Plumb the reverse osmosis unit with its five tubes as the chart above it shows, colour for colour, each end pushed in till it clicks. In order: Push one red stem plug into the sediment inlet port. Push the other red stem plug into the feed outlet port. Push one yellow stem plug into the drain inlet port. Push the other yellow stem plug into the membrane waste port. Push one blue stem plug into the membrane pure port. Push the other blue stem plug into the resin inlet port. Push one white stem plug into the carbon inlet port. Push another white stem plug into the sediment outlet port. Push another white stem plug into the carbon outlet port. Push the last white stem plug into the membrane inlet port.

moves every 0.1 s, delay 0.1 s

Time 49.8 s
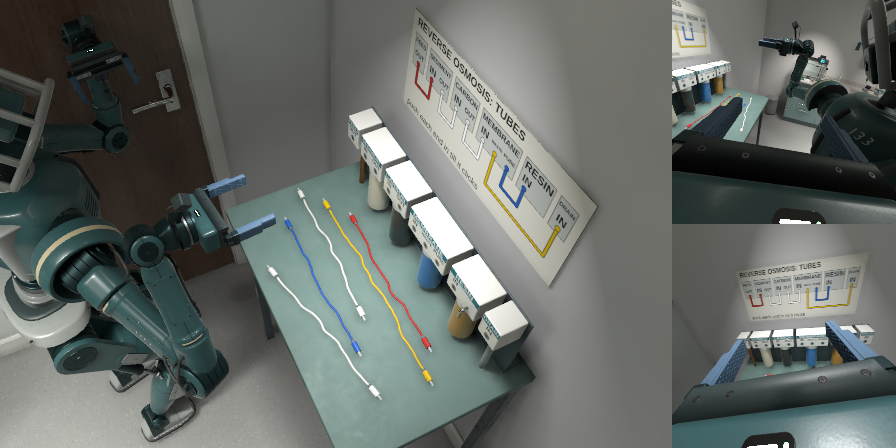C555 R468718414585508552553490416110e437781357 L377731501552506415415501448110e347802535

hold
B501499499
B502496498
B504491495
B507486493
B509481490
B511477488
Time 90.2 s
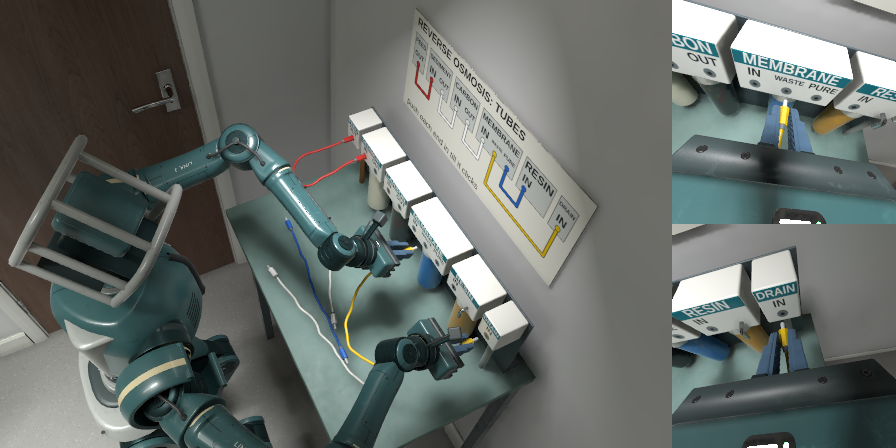C555 R572785372574557536544500410012e493742289 L544786427575556536543501410012e454734461

R502501501 L503501502
R501500501
hold
hold
hold
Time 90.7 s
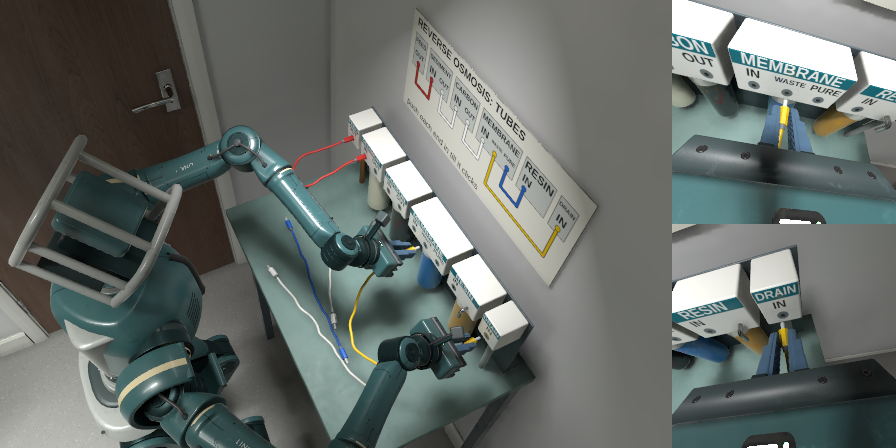C555 R573786373574557536544500410012e494742290 L546786428575556536543501410012e454735461

hold
R501500500
hold
R500500500
hold
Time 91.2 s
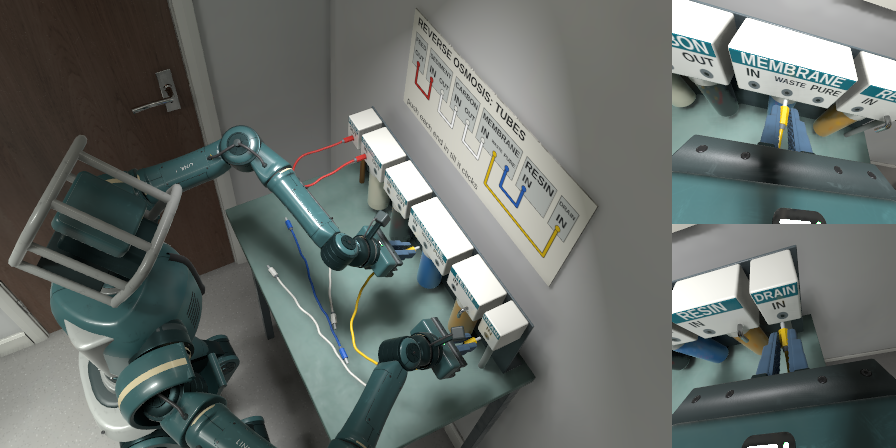C555 R573786373574557536544500410012e494742290 L545786428575556536543500410012e454735461

hold
L503501501
L505502502499501500500
L506502502
L506501503500502500500
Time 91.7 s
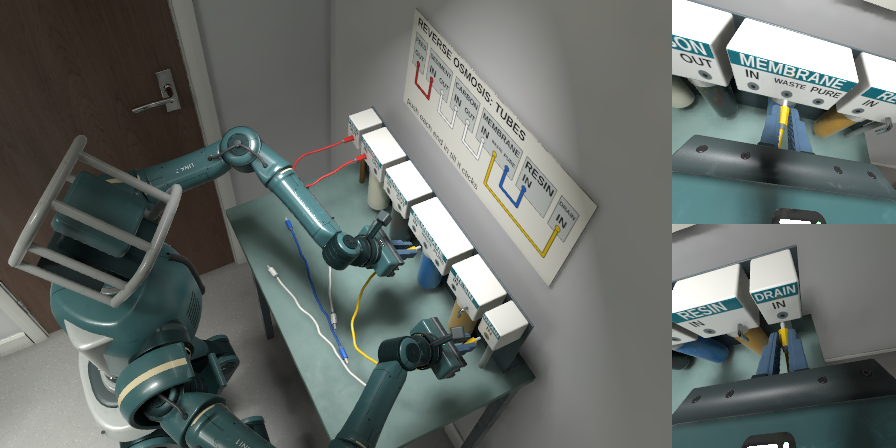C555 R573786373574557536544500410012e494742290 L547787428575556535543500410012e455736461

L506501503
L506500503
L506500503
L507500503
L507500503
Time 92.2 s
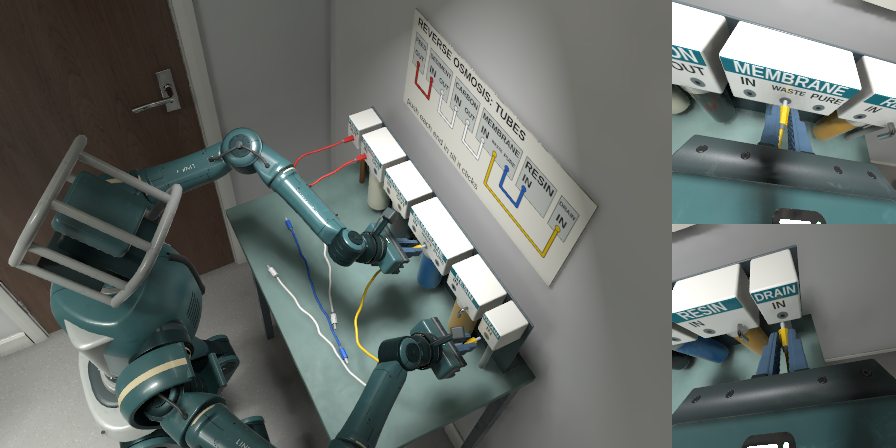C555 R573786373574557536544500410012e494742290 L550787430575556534541500409012e455737461

L509500504500500500500
L509500504
L511500505
L512500506
L510500505
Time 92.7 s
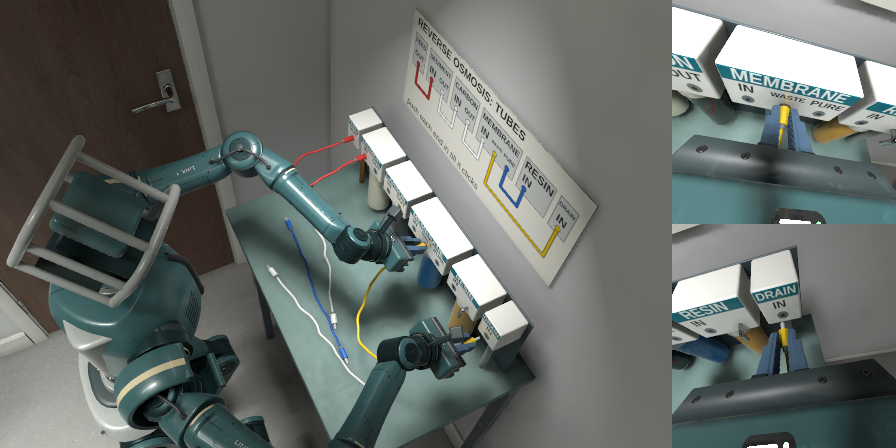C555 R573786373574557536544500410012e494742290 L552787431575557534542500409012e456739460

L511500505
L510500505
L506500503
L502500501
L500500500
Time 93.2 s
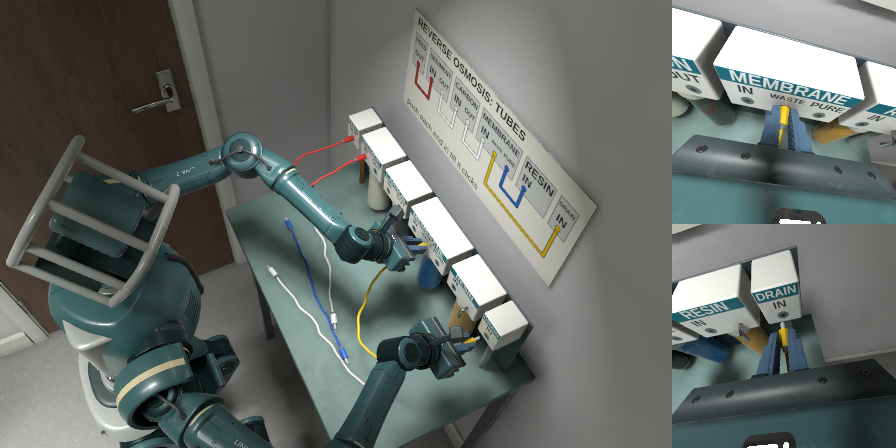C555 R573786373574557536544500410012e494742290 L553787431574557534542500409012e456739460

L499500500
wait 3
L499500499
hold
R501500500
R503501501
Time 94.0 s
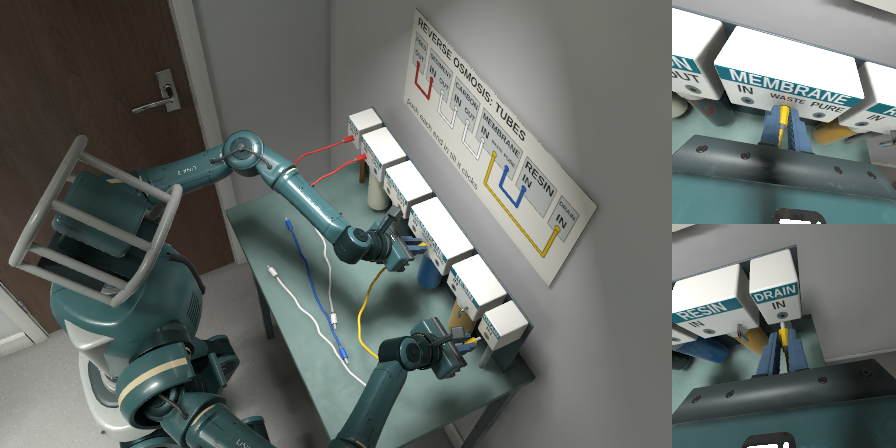C555 R573786373574557536544500410012e494742290 L552787431575556534541500409012e455738460

R504501502
R504500502
R505500501
R506500502
R506499503
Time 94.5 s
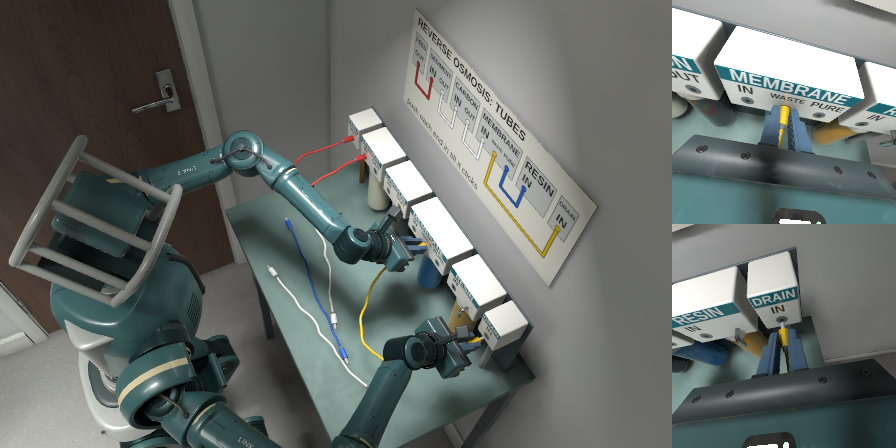C555 R576787374574557536543500410012e495742291 L552787431575556534541500409012e455738460

R506499503
R507500503
R507500504
R508500504
R509500504500500500500
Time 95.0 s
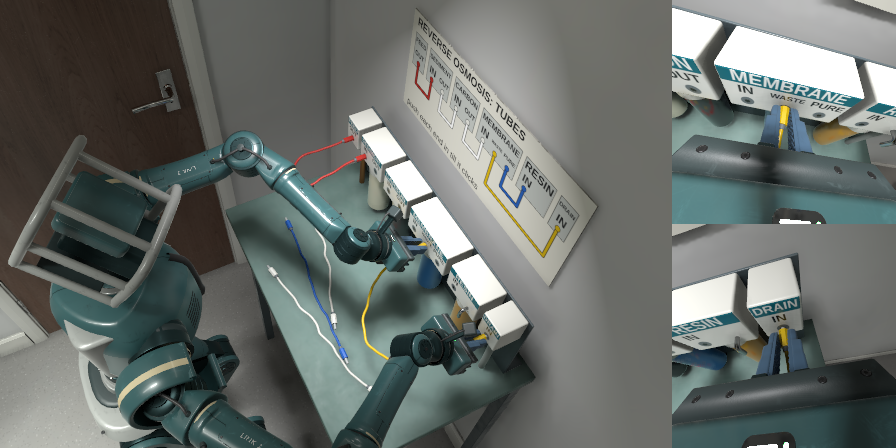C555 R579786375574557536543500410012e497741294 L552787431575556534541500409012e455739460

R510500505500500500500
R509500504
R510500504
hold
R508500503
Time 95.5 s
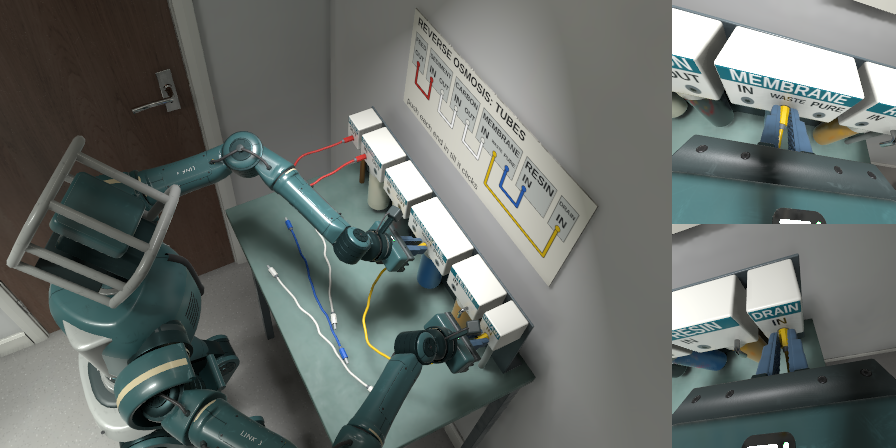C555 R580787376573559535543500410012e498741296 L552787431576556534541500409012e455739460

R503500501
R500500500
R499500500
R498500500
hold
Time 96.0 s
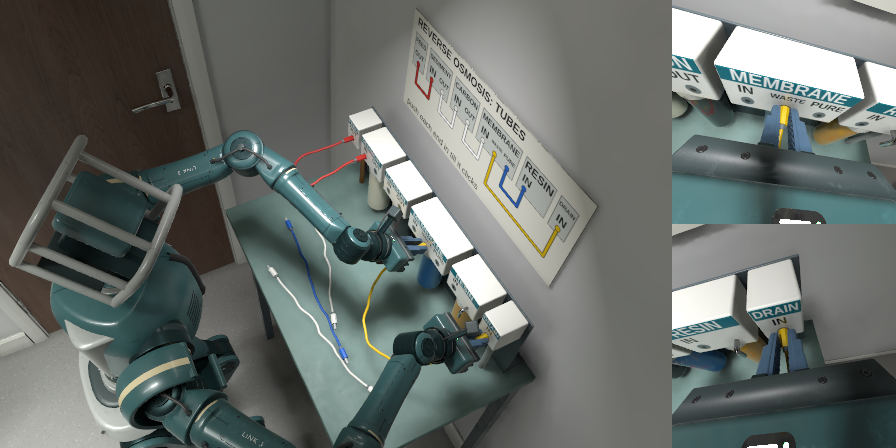C555 R580787376574557536543500410012e498742295 L552787431576556534541500409012e455738460

hold
R499499500500500500515 L499500500500500501515
hold
hold
hold
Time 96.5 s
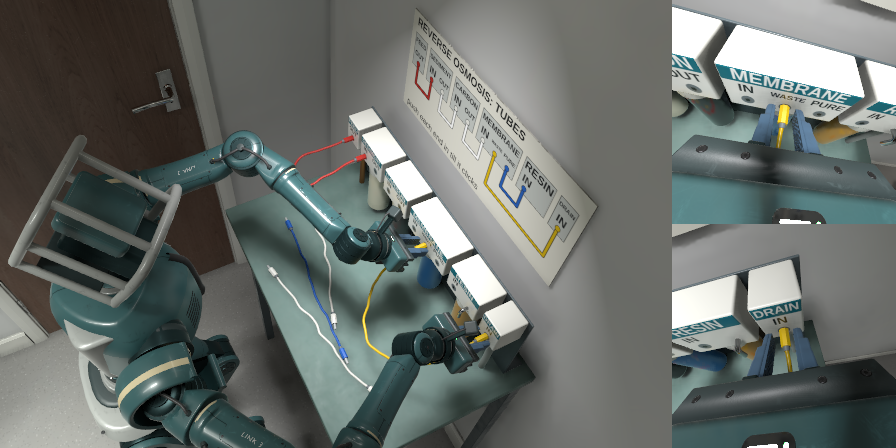C555 R579786376574557536543500410027e497742295 L552787431575557534541500409027e455738460

R499499499 L500498500
R497496498 L497495499
R492491497e495494495 L492490497
R486486496 L487486496e494485504
R477483497500500500507 L478483497500499500507
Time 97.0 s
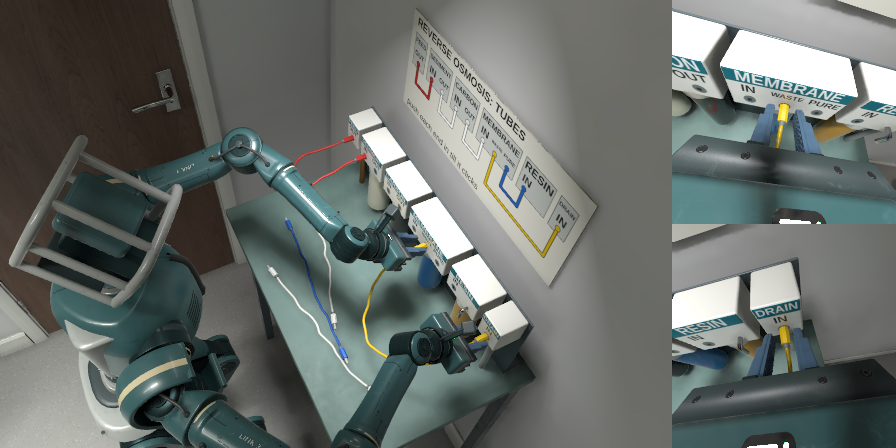C555 R577784375574557536543500410027e496741293 L550784430575557534541500409027e455737461

R468484498 L468483499
R461486500500500500508 L461485500499499501509
R457489502 L459488503
R462492503500499501503 L463491503499499501503
R474495503 L474494502
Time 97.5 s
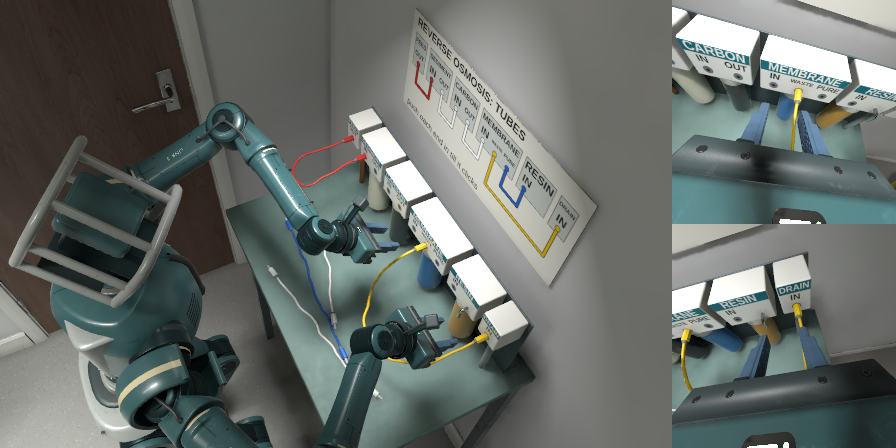C555 R558776375574557536543500410044e490741286 L531776430574557535542500409044e448727469

R486498502499500500500e498496499 L486497501500499501500
hold
R499500500500500500500
L500501500
hold
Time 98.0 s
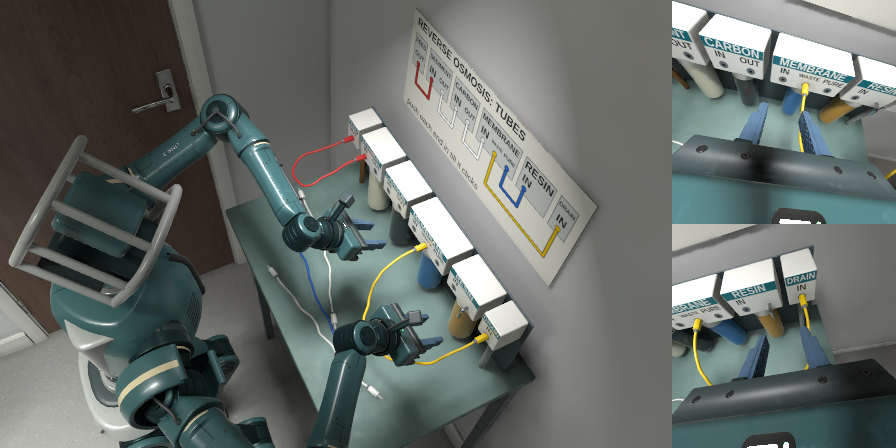C555 R552775375574557536544500410044e489740284 L526775431573558535543500410044e445724472

B498498500
B494491500
B487483499
L500499498 B482476498
B480473498
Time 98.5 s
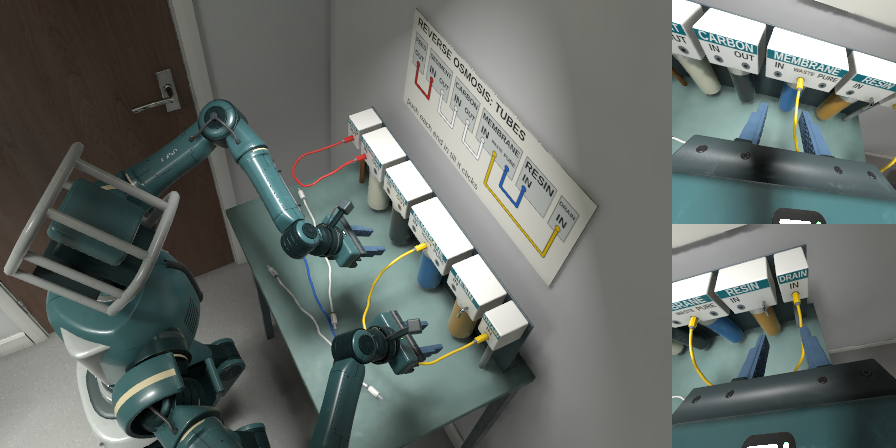C555 R551775369574557536544500410044e488740280 L525775425573558535543500410044e444724468

B482475499
B487482500
B493491500
hold
hold
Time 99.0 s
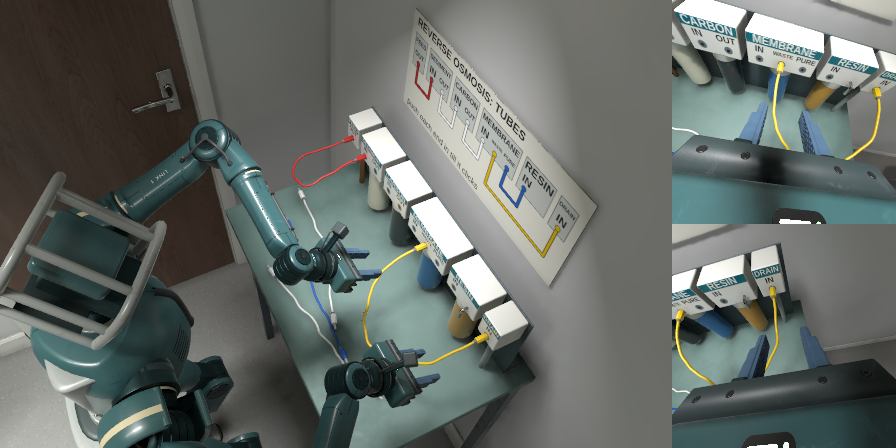C555 R549775356574557536543500410044e485740266 L523775412574558535543500410044e442724454

hold
hold
hold
hold
R497502500500502500500 L498502503500498500500
R494504500500504500500 L495505507500496500500
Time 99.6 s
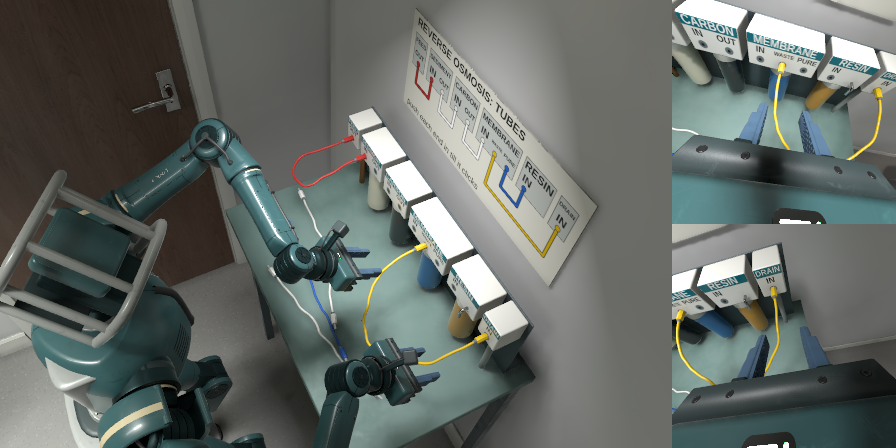C555 R549775357574557535543500410044e485740266 L523775413573558535543500410044e442724455

R489507502500506500500 L490510513500493500500
R484511502500509500500 L486514519500489500503
R479514502500512500500 L481519525500485500500
R475516502500515501500 L478522529500482500500
R473517503500516501500 L477524531500481500500
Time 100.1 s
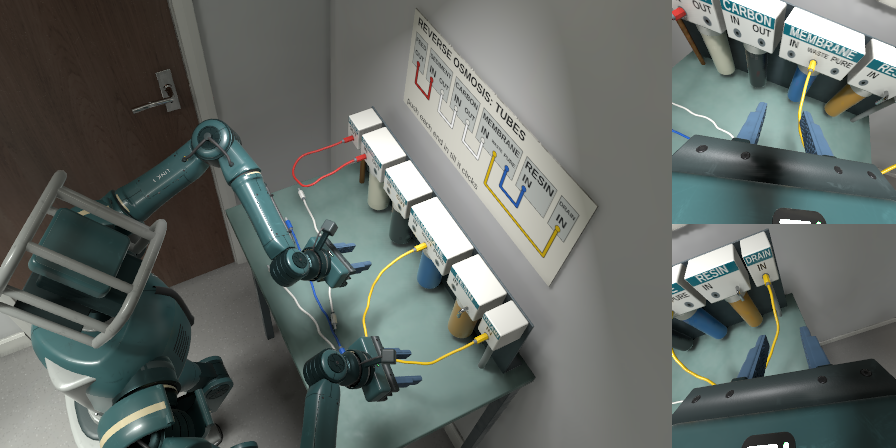C555 R541781358579557523528500404044e488739270 L515783422565558549560500420047e442726456

R473518503500516500500e520490535 L476525532500481500503e500509506
R473519503500516500500 L475525532500481500500e500509507
R474518503500516501500 L475524532500481500500
R476519504499516501500 L476524532500481501500
R478519506499515501500 L476524531500481501504
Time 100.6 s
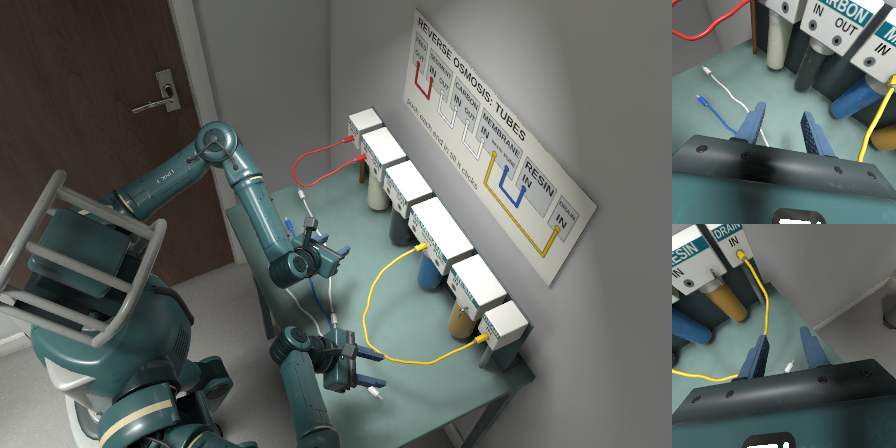C555 R526790359581558499498500400044e498735288 L503796440544558568584500446050e442732461

R481519507500514501500 L476524532500481500500
R483519508500513501500e509503542 L475524531500481500500
R485518509500513501500e505498544 L475524531500481500500
R486517509500513500500e503498542 L476524531500481500503
R486518509500512500500e501500540 L476524531500481500500
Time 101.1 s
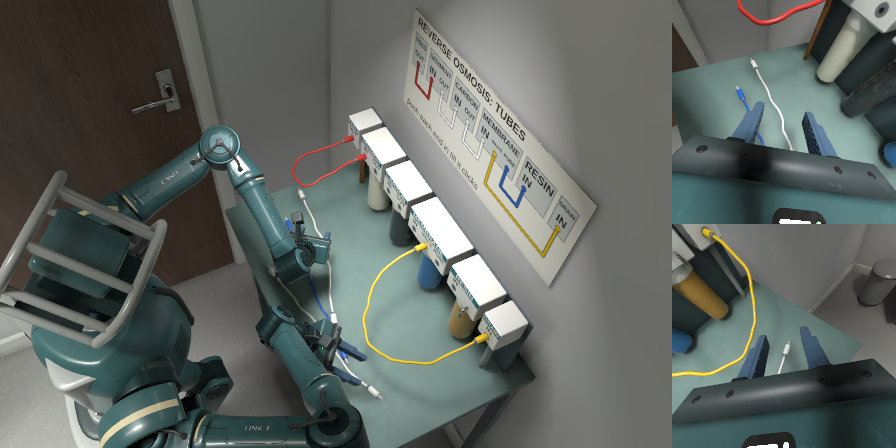C555 R516800364578559478473500404044e504737312 L490808457518558579598500478057e441741467

R485519509500512501500e498500540 L475525531499481500500
R485518509500512501500e496501538 L475524531499481500500
R485517509500512501500e495502535 L477522530500482500500
R487515508500510500500e494501531 L480519525500485500500
R490512507501508500500e494500524 L483517521500487500503
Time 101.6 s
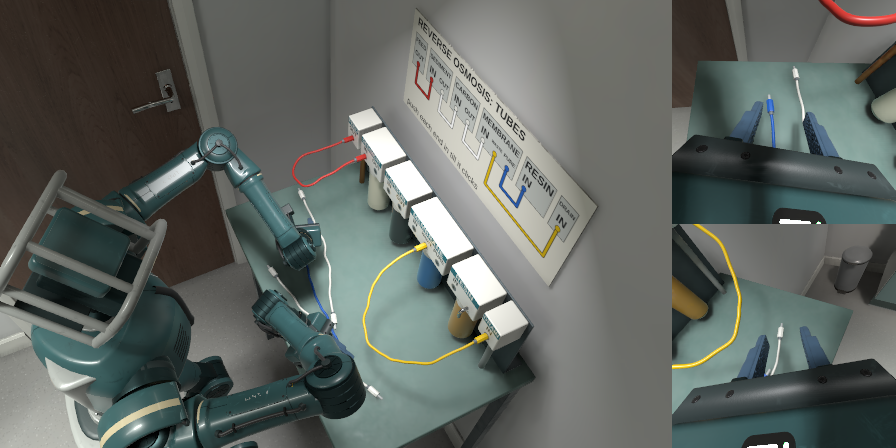C555 R509810368571559461452500412044e503738333 L477821473490559580599500513057e436750474

R493508504501506500500e496501515 L488512515500491500500
R496506502500504501500 L493507509500495500500
R498503501 L497503503500498500500
hold
hold
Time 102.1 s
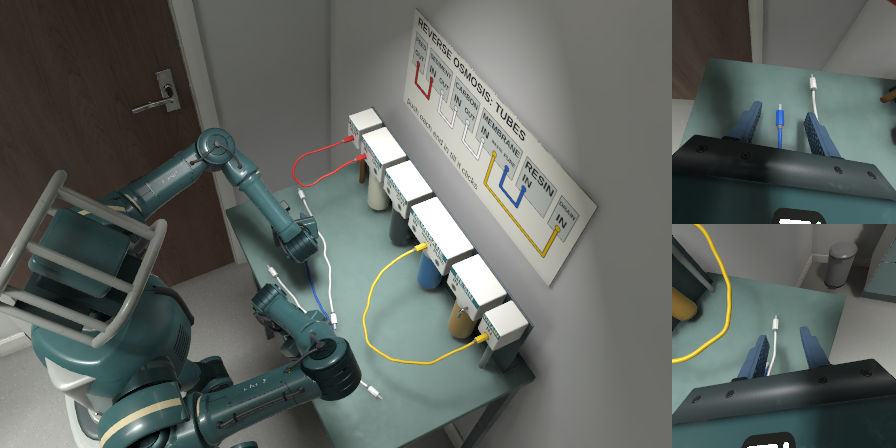C555 R506813370567559456446500416044e501739341 L472826479480559579597500525060e434754477

R500500500
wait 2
L500503501500501500467
L500507502500502500500
L499513503500503500500
L499516504500504500500
L499516505500504500500
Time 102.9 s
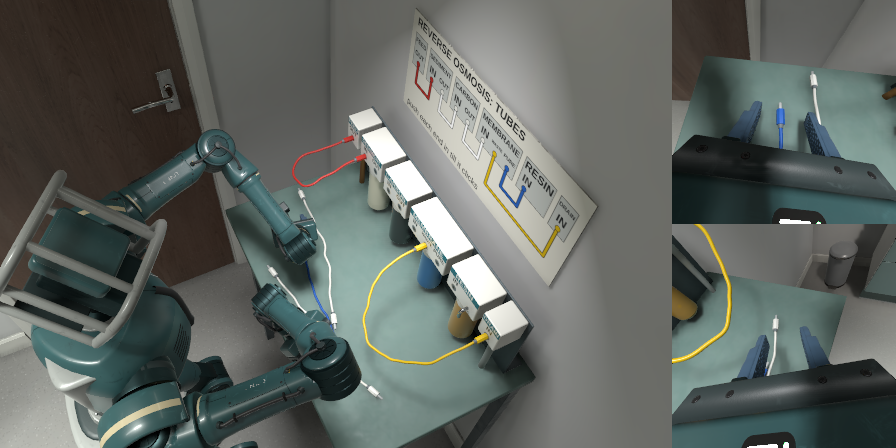C555 R506813370567559456446500416044e501739341 L472829479482559579598500522060e433755477

L499514505e500504500
L500510503
L500505502
hold
hold
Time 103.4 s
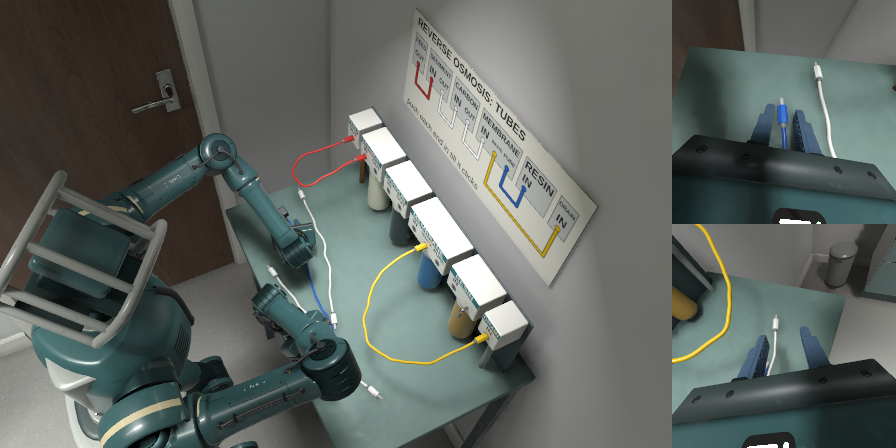C555 R506813370567559456446500416044e501739341 L472835481485559580598500519027e434758477

L500500500500500500473
hold
hold
hold
hold
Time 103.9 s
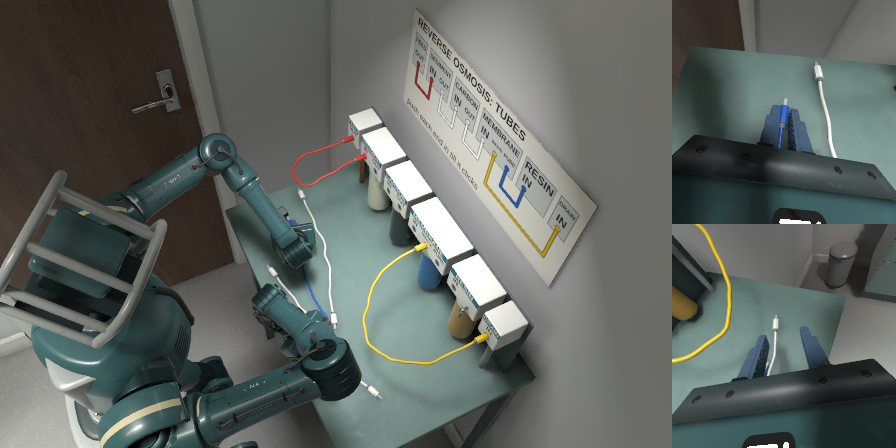C555 R506813370567559456446500416044e501739341 L472835481485559580598500519013e433758477

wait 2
L501497500500501500500
L502494500500502500500
L504492500500505500500
L506491499500510500500
R500501502500502500500 L508492499500514500500
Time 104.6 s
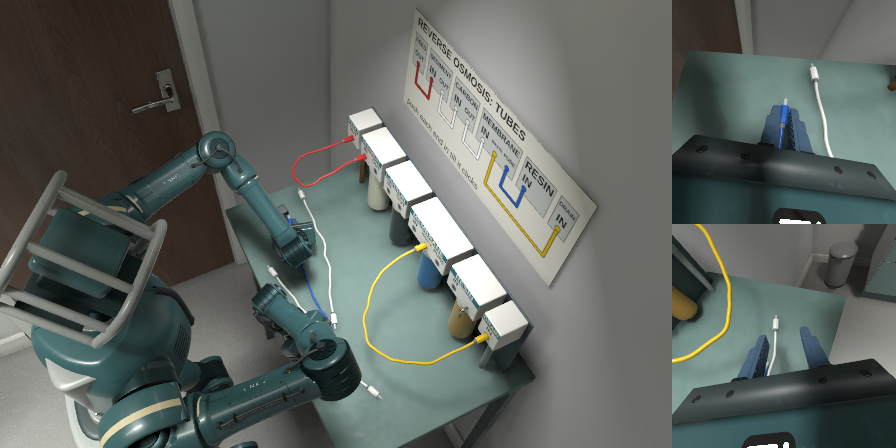C555 R506813370567559456446500416044e501739341 L473833481488559580599500515012e433756478

R500503505500504500504 L510494500501517500500
R500506510500506500500 L511496500501518501500
R501509514500509500504e494507520 L512496499500519501500
R501511519500513500500e492510525 L512495499499519500500e489493509
R501513523500515500504e489513529 L512495499500519500500e485497513
